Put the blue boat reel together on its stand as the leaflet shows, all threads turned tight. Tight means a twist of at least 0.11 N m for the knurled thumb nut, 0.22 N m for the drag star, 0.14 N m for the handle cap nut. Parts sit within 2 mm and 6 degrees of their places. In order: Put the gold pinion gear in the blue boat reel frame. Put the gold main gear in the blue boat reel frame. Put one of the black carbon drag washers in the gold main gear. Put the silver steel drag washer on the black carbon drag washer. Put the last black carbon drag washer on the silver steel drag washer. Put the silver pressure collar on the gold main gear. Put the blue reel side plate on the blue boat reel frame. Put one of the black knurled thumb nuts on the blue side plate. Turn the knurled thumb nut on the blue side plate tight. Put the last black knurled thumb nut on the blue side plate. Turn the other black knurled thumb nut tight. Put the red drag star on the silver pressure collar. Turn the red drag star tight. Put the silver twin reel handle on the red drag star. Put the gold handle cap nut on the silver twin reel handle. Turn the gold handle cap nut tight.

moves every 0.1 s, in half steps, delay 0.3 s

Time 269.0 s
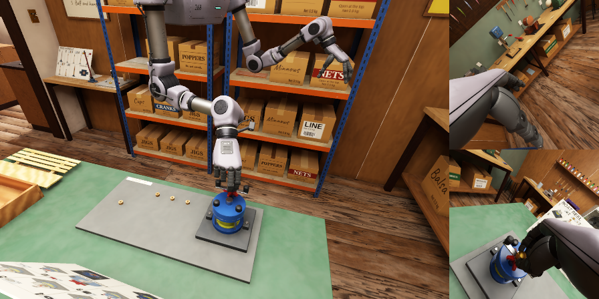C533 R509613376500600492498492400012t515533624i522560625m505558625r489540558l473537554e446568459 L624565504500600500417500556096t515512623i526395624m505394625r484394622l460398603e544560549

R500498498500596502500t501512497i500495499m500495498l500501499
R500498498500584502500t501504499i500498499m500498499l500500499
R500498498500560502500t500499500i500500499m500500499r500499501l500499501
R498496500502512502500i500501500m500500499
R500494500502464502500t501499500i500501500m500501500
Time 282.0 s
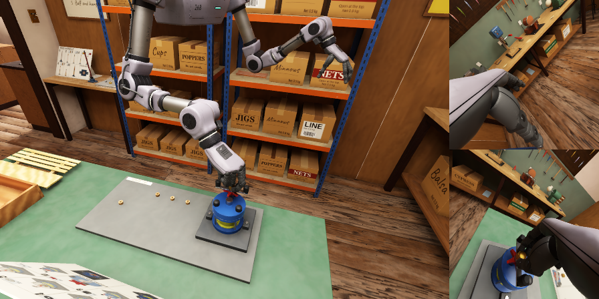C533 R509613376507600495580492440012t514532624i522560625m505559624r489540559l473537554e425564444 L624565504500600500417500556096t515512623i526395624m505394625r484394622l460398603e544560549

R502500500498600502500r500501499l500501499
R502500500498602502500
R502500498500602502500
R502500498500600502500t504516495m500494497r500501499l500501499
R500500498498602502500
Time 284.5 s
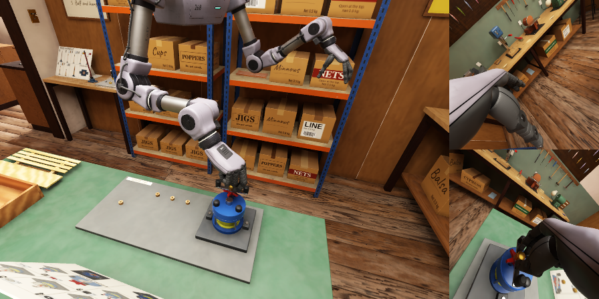C533 R509613375507600495587492451017t515530625i522562626m505562625r489540566l473537559e424563442 L624565504500600500417500556096t515512623i526395624m505394625r484394622l460398603e544560549

R500502500t502519494i500494497m500495497r500500497l500500497
R500500500500506498500t502523491i499490496m500492495
R502500500500528498500t504531486i499485494m500487493r500500497l500500498
R502500500500554500500t504532486i499484494m500486493r500500497l500500498
R504500500500578500500t505532485i499482493l500500498
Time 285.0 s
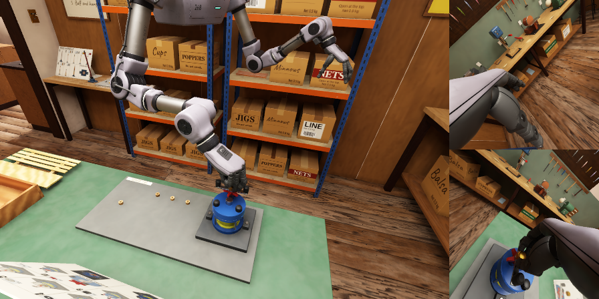C533 R509613375507600496590492458012t515532624i522560625m505559625r489540564l473538557e421562438 L624565504500600500417500556096t515512623i526395624m505394625r484394622l460398603e544560549

R504500500500592500500t507531486r500500497l500500498
R504500500498590502500t509530486i499484493m500488494l500501498
R502498500498580502500t510529487i499485494r500501497l500501498
R502498500498570500500t511528488m500489495l500501498
R502500498498564500500t511527489i499486495m500489495r500501498
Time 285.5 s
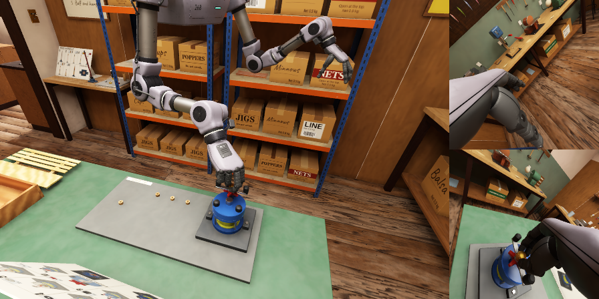C533 R509613375505600493549492413010t510534623i522560625m505558624r489540560l473537554e432567453 L624565504500600500417500556096t515512623i526395624m505394625r484394622l460398603e544560549

R502498498500560500500t511526490r500501499l500501499
R506498500500560500500t511524490m500495497r500501499l500501499
R508498498500560502500t511522491m500498499r500501499
R510498497500556500500t511520492m500503502r500501499l500501499
R510496497498548500500t511518493m500504503
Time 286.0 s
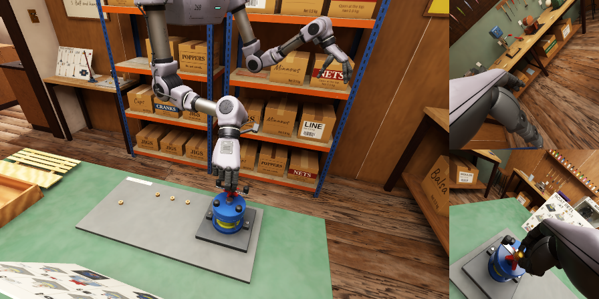C533 R508613376499600492488492401006t511536623i522561625m505553622r488542557l473539552e450568459 L624566504500600500417500556096t515512623i526395624m505394625r484394622l460398603e544560549

R508496496498536500500t512518493m500503502
R510496495500520500500t512516494i499486494m500497498
Rt512514495i499487495
Rm500497498
Rt513515494i499486495
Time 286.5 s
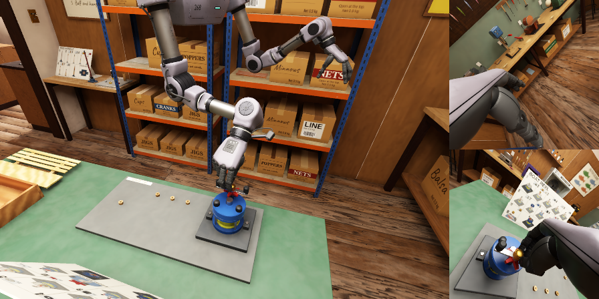C533 R508613376495600493448491415005t511538622i522561625m505555623r488543556l472540551e462566456 L624566504500600500417500556096t515512623i526395624m505394625r484394622l460398603e544560549

R512496493498508498500t513516494
R512496493498530496500
R512496493498550496500
R513496491500560498500t506518493i499487496m500498499
R515494489500558498500
